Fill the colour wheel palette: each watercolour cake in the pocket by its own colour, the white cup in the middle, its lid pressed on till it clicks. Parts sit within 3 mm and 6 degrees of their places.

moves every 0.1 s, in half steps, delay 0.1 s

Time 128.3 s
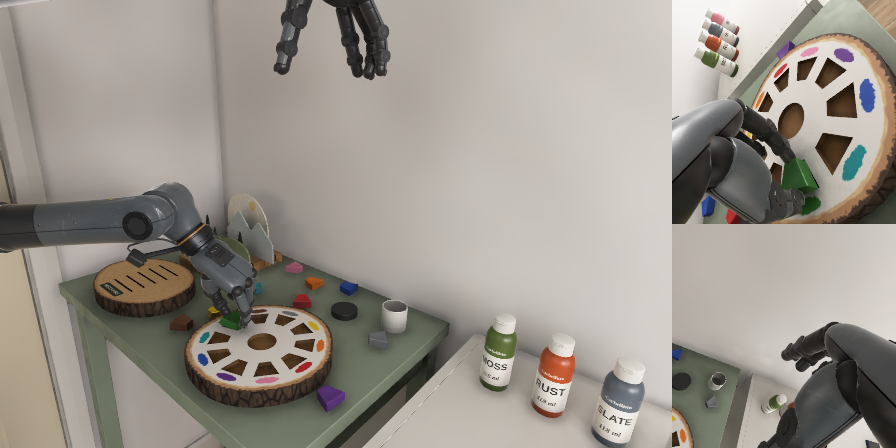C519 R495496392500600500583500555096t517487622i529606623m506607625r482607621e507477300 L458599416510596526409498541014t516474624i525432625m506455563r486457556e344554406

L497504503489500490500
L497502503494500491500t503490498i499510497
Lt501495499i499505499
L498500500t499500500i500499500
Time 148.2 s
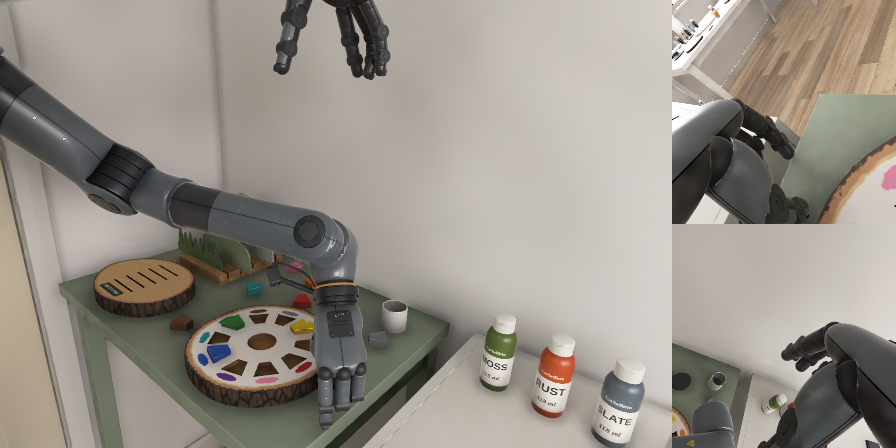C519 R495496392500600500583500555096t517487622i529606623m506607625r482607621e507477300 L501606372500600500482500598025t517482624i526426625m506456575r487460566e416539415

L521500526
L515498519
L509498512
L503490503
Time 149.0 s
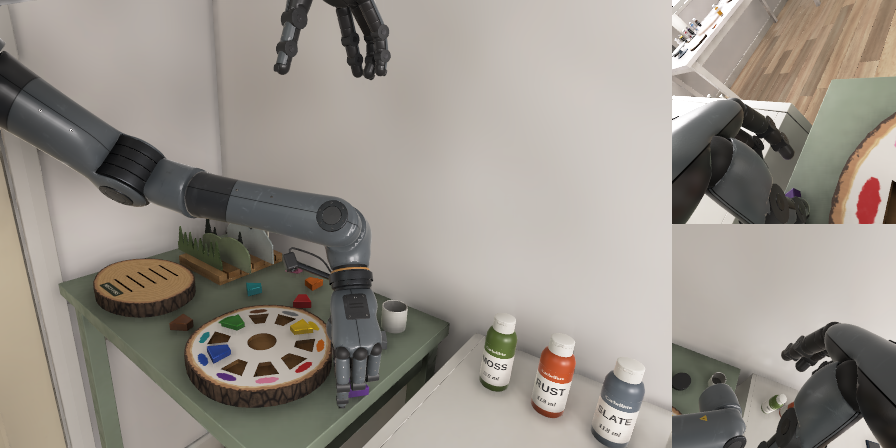C519 R494496392500600500583500555096t517487622i529606623m506607625r482607621e507477300 L505601378500600500483500598025t517482624i526426625m506456575r487460566e419536417

L520488538500508500500
L514498525
hold
hold
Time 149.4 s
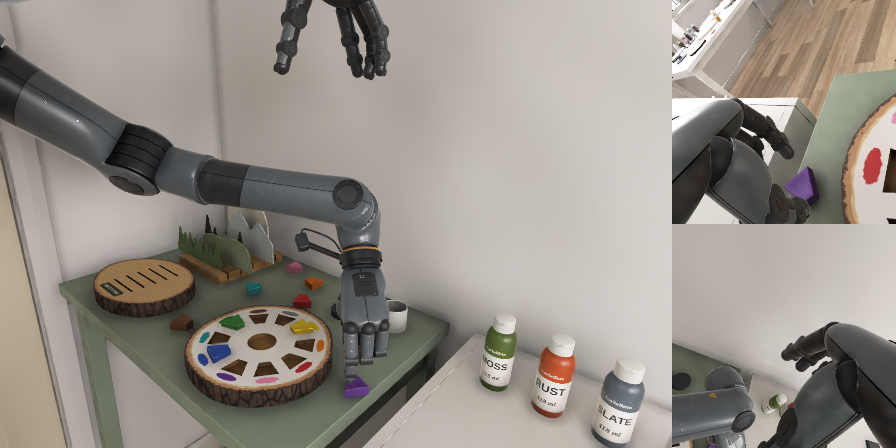C519 R495496392500600500583500555096t517487622i529606623m506607625r482607621e507477300 L509598384500600500487500599025t517482624i526426625m506456575r487460566e422532417

hold
hold
L502504500500488500500
L504508499500474500500e483512514
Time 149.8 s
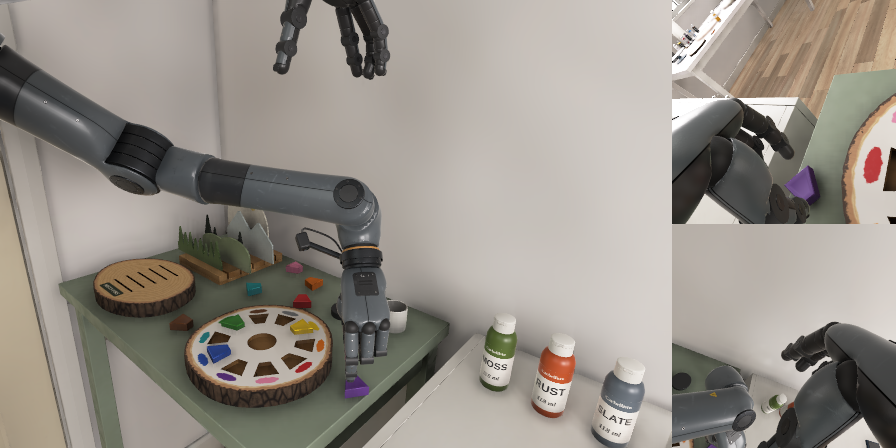C519 R494495392500600500583500555096t517487622i529606623m506607625r482607621e507477300 L509598384500600500485500599025t517482624i526426625m506456575r487460566e422533417

L506510501500468500500
L504512501500470500500
L504518499500474500500
L503526497500478500500
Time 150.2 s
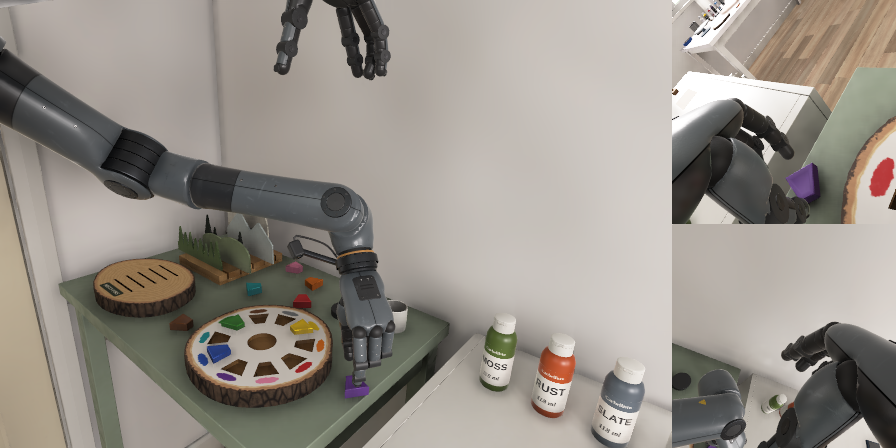C519 R494496392500600500583500555096t517487622i529606623m506607625r482607621e507477300 L510600384500600500464500593025t517482624i526426625m506456575r487460566e418536419

L501524498500486500500
L500518500
L500512500
L500508500t500497500i500503500
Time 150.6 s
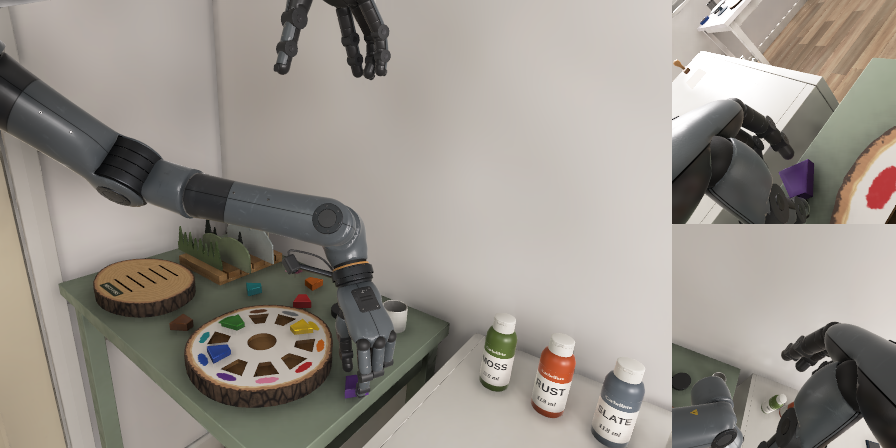C519 R495496392500600500583500555096t517487622i529606623m506607625r482607621e507477300 L510605383499600500456500590025t517482624i526426625m506456575r487460566e417538417

L500504500t500495500i500505500
L500502500t500495500i500505500
L500502500t500495500i500505500
Lt500496500i500505500
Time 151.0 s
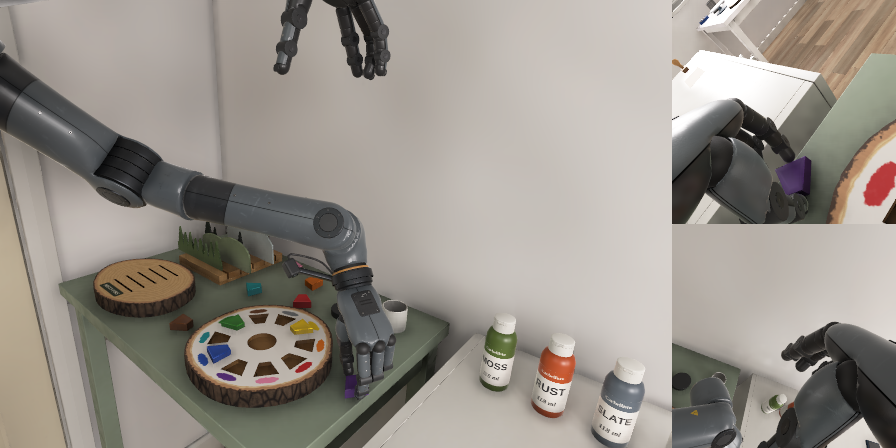C519 R495496392500600500583500555096t517487622i529606623m506607625r482607621e507477300 L510606383500600500456500590018t517478624i526431625m506456575r487460566e417538417

Lt500495500i500503500
Lt500496499i500504499
Lt500492498i499508497m500500497r500500498
Lt501489497i499512496r500500497
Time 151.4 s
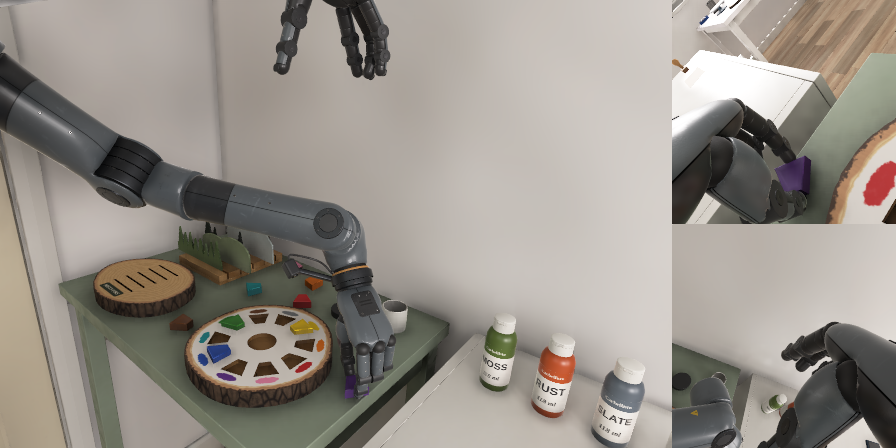C519 R494496392500600500583500555096t517487622i529606623m506607625r482607621e507477300 L510606383500600500456500590015t516476624i525433625m506456574r487460566e417538417

L498494500m500500497
L490464500500504500500t502488497i499511497m500500497r500500497
L475436500498510499500m500500497r500500497
L439436505496524499500t503488498m500500497
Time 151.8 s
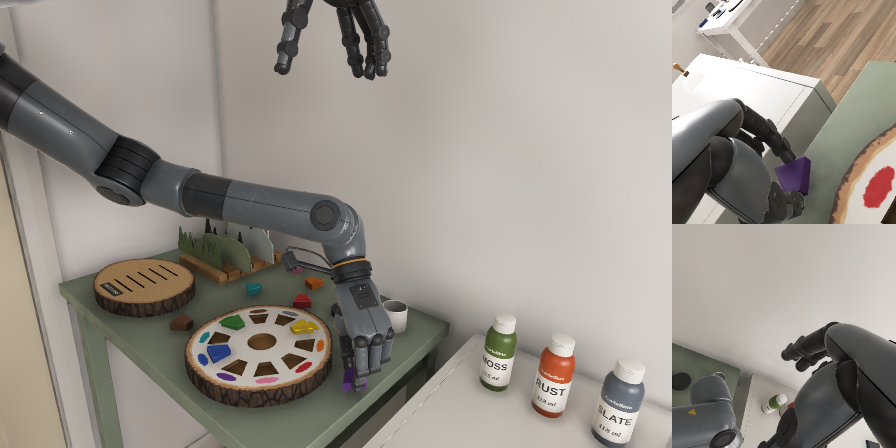C519 R495496392500600500583500555096t517487622i529606623m506607625r482607621e507477300 L508599383500600499459501591014t516475623i525433625m506456570r487460562e414538421

L403456507494536501500t503489498i499512497m500500497r500500497
L385478508492544502500
L382494506491546504500m500500497r500499497
L386502507493546506500
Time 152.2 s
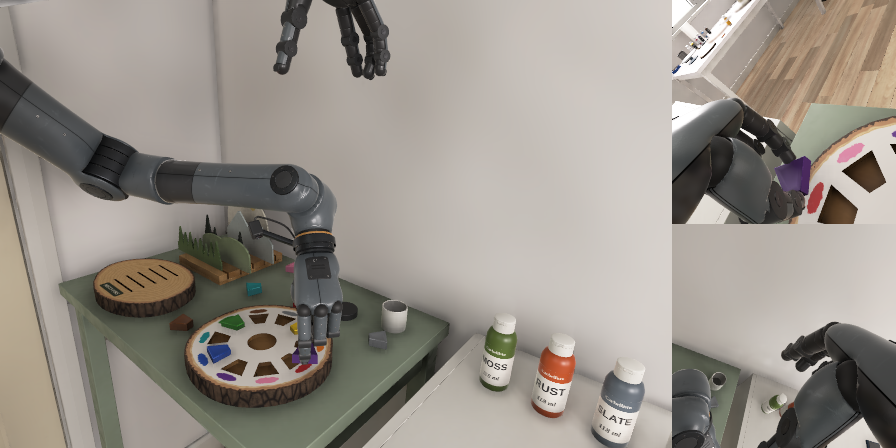C519 R494495392500600500583500555096t517487622i529606623m506607625r482607621e507477300 L485593385500600495488505599014t516475623i525434625m506456567r487459559e400539431

L392504506493542506500m500500497
L412512503493534504500m500499498r500499499
L437518503495524503500
L467512502497514505500
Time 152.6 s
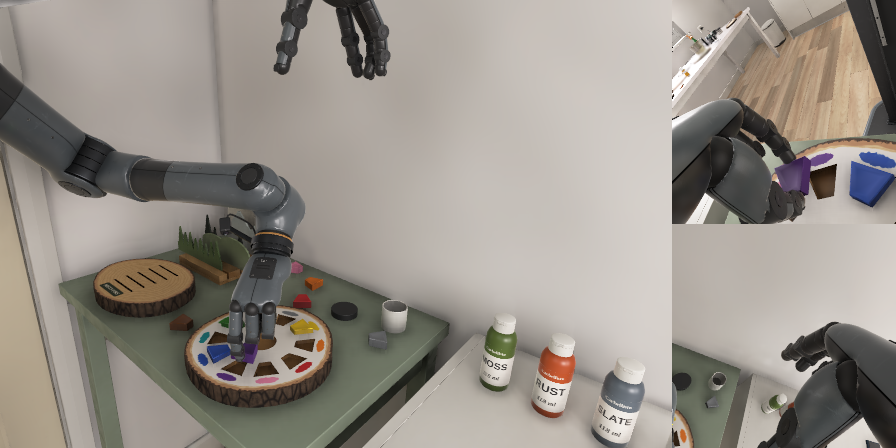C519 R494495392500600500583500555096t517487622i529606623m506607625r482607621e507477300 L467595386497600492513508599014t516475623i525434625m506455564r487458557e390540435

hold
hold
hold
hold
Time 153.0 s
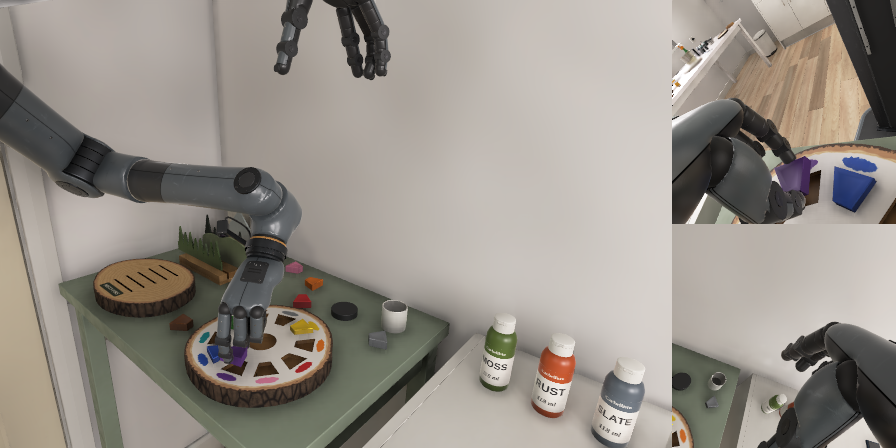C519 R495496392500600500583500555096t517487622i529606623m506607625r482607621e507477300 L465596386495600492515509598014t516475623i525434625m506455564r487458557e390539435

L496510501
L496518501502500500500
L498518499
L500512500
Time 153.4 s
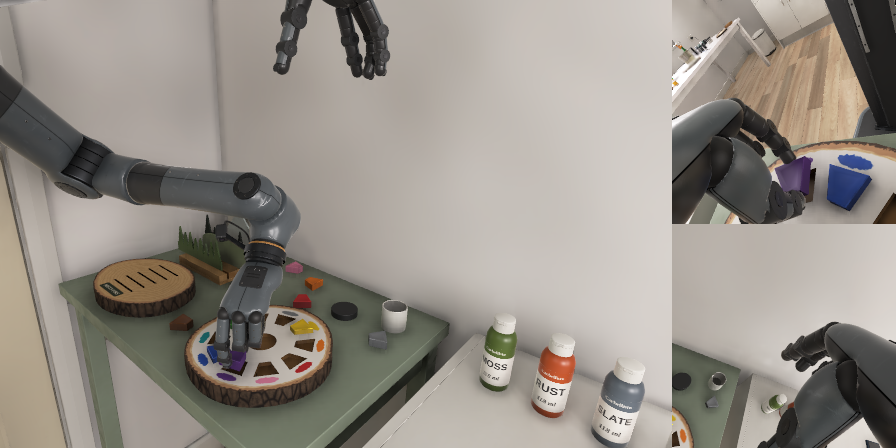C519 R494496392500600500583500555096t517487622i529606623m506607625r482607621e507477300 L465598386495600492515508598014t516475623i525434625m506455564r487458557e390540434

L500508500
L500504502
L501502506
L501500506504500499500
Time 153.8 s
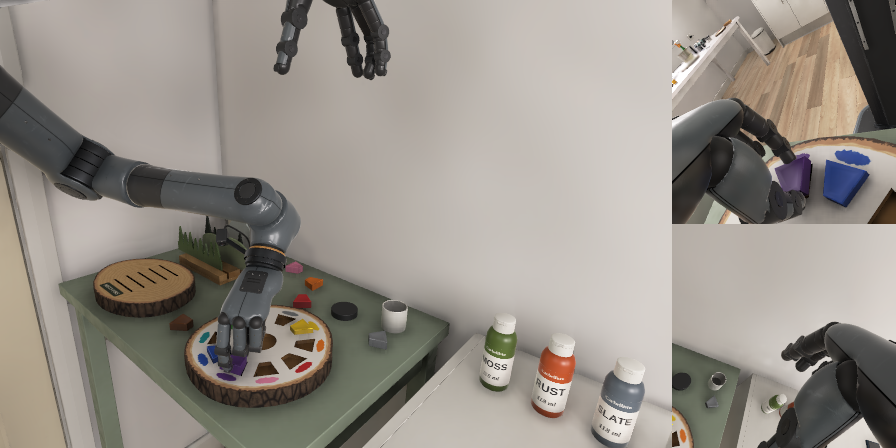C519 R494496392500600500583500555096t517487622i529606623m506607625r482607621e507477300 L465600387495600492515508598014t516475623i525434625m506455564r487458557e390540434

L500502502509500496500
L500504498513500495500
L499502496511500495500
L500502498507500496500t503492498i499509497r500499500
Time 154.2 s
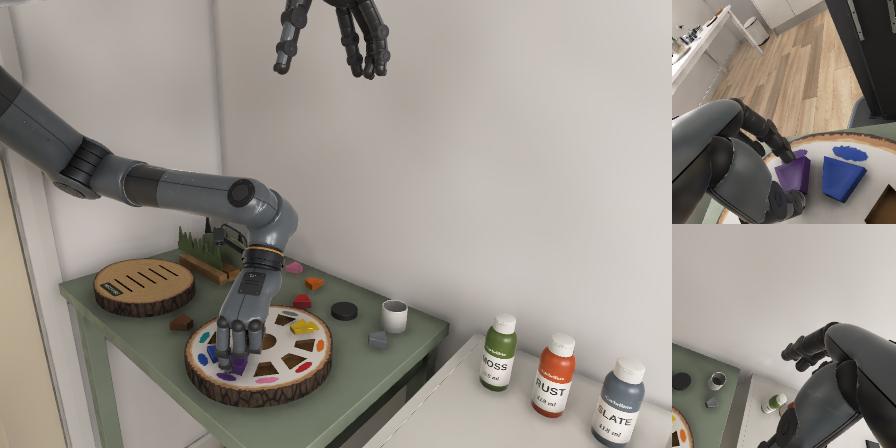C519 R494495392500600500583500555096t517487622i529606623m506607625r482607621e507477300 L465600387498600500515500599014t516475623i525433625m506455564r487458557e389540434

Lt501497499i500503499r500499500
L500500500t500501500i500499500r500501500
L500498500t500501500i500499500r500501500
Lt500502500i500499500
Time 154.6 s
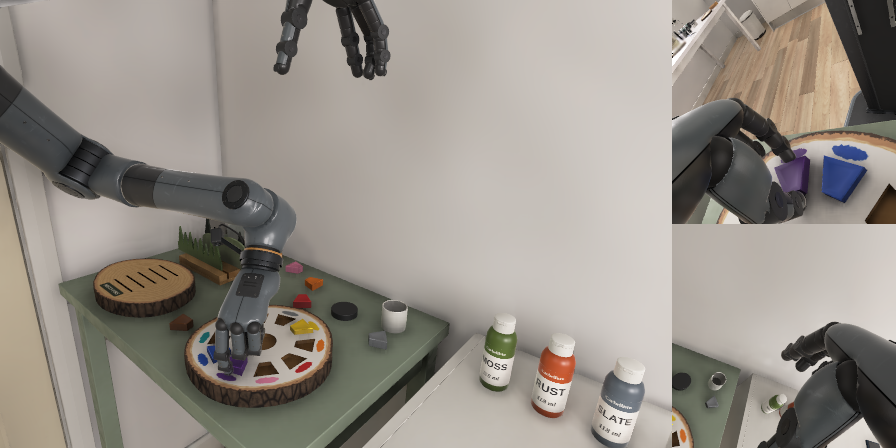C519 R495496392500600500583500555096t517487622i529606623m506607625r482607621e507477300 L465600387499600501515499599017t516476623i525431625m506455564r487458557e389540435

Lt500502500i500498500
Lt500505500i501494500m500500502r500500502
Lm500501505r500501505
Li500497500m500502507r500502506
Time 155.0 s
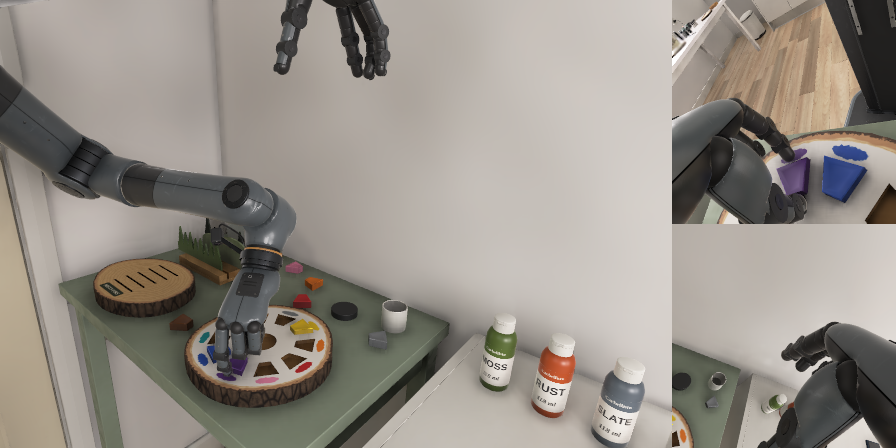C519 R495496392500600500583500555096t517487622i529606623m506607625r482607621e507477300 L465600387499600501515499599023t516480623i526426625m506455566r487459559e389540435

L500496502m500501507r500501506
L506480523500496500500m500500506r500500505
L516464550500490500500
L527472584500482500500
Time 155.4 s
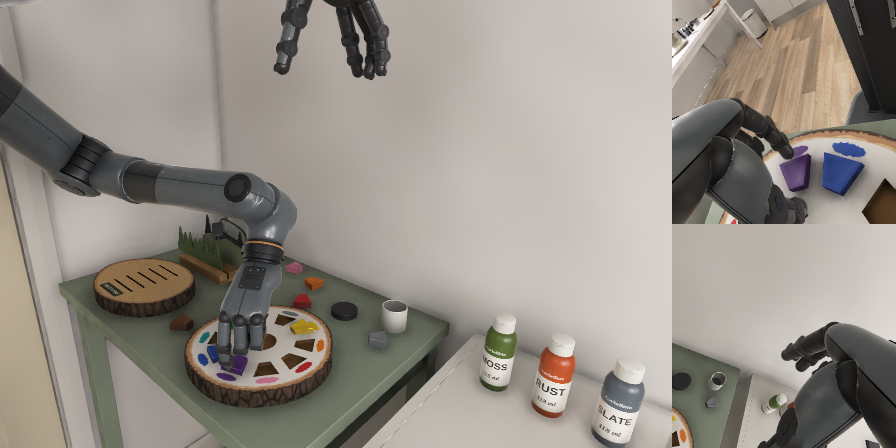C519 R495495392500600500583500555096t517487622i529606623m506607625r482607621e507477300 L467596392499600501512499599024t516482623i526426625m506456574r487460566e389538437

L535490609500478500500
L538500620500476500500m500500501
L538500620500474498500e514474517
L537500618500474498500
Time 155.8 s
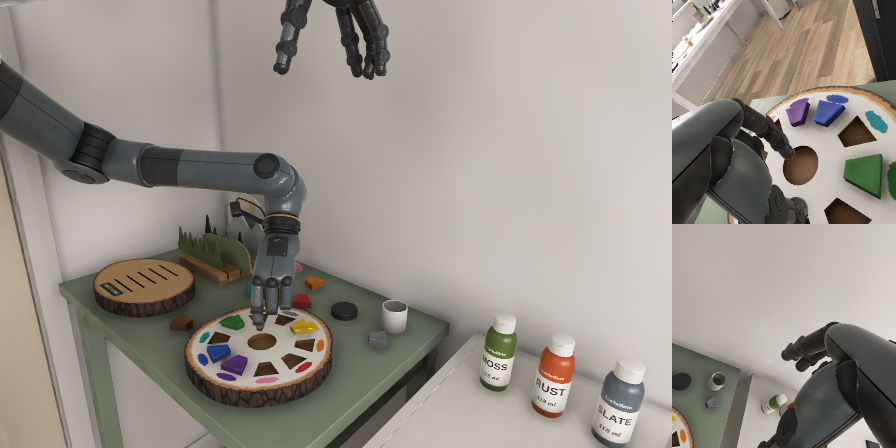C519 R495496392500600500583500555096t517487622i529606623m506607625r482607621e507477300 L475595416499600500494500600024t516482623i526426625m506456575r487460566e390533440

L538498620500476498500
L536502615500476500500
L535506607502478500500
L528516582501484498500
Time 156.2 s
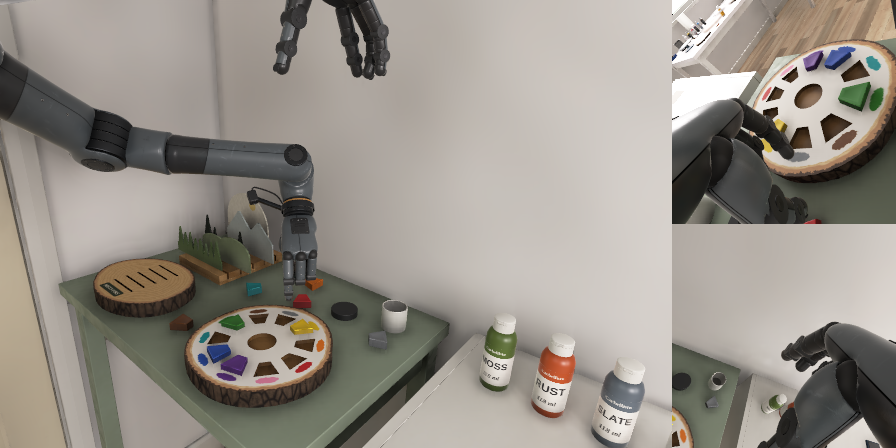C519 R494496392500600500583500555096t517487622i529606623m506607625r482607621e507477300 L483595442499600499476501597024t516482623i526426625m506456575r487460566e399528441

L517524553502490500500
L508516525502494500500
L501506506
hold
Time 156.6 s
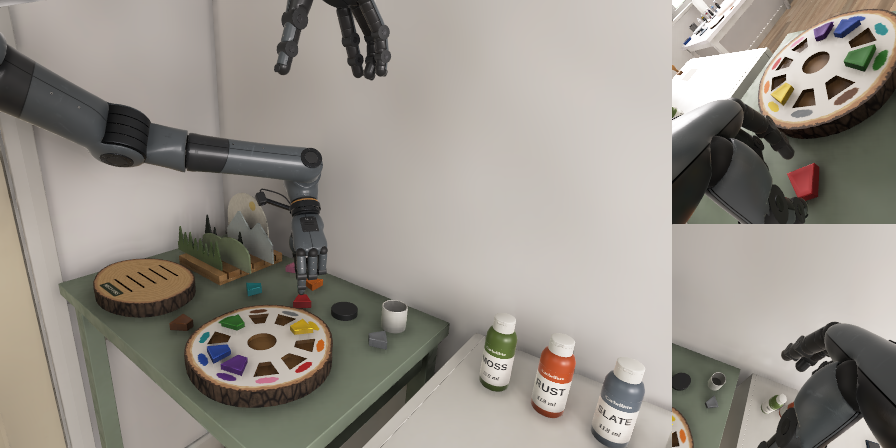C519 R495496392500600500583500555096t517487622i529606623m506607625r482607621e507477300 L485599449500600499471501596024t516482623i526426625m506456575r487460566e405527439

hold
L505512495502502500500
L508526492500506500500
L508530492
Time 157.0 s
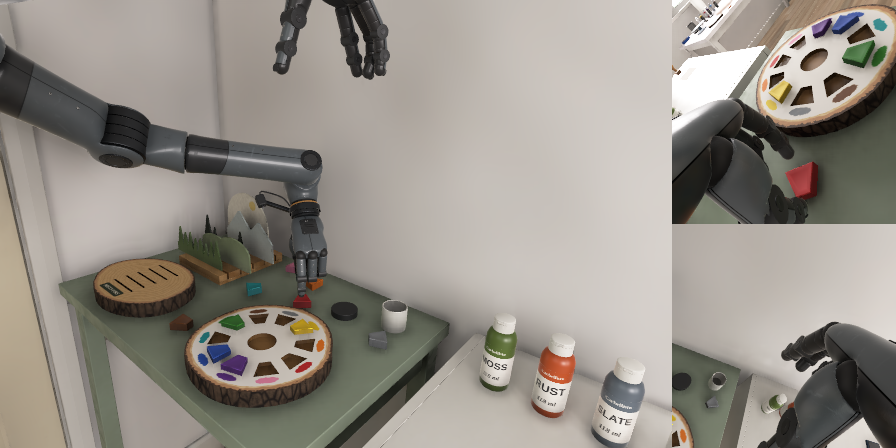C519 R494495392500600500583500555096t517487622i529606623m506607625r482607621e507477300 L486601448500600500473500596024t516482623i526426625m506456575r487460566e407527437

L505528495
L501518498
L498510499t501497500i500503500
L498506500t501495500i500505500
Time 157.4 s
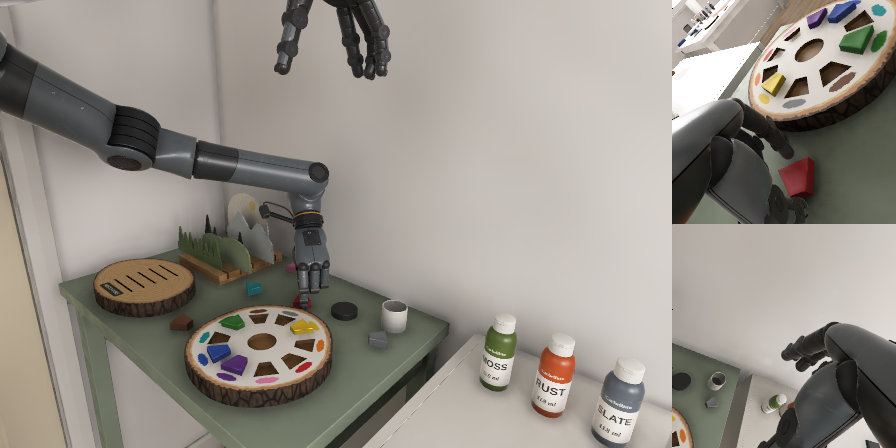C519 R495496392500600500583500555096t517487622i529606623m506607625r482607621e507477300 L487606447500600500474500597023t516481623i526426625m506456575r487460566e411527435

L500504500i499505500
Lt500496500i500505500
Lt500497500i500505500
Lt500497500i500505500
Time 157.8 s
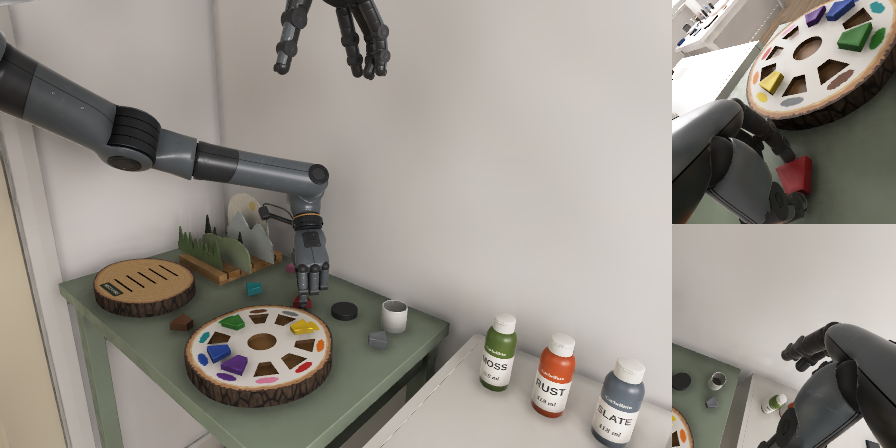C519 R495496392500600500583500555096t517487622i529606623m506607625r482607621e507477300 L487606447500600500474500596016t517477623i525432625m506456575r487460566e411527434

Li500504499m500500499
Lt501493499i500507498m500500497r500500498
Lt501488497i499511496r500500497
L500496498i499510497m500500497
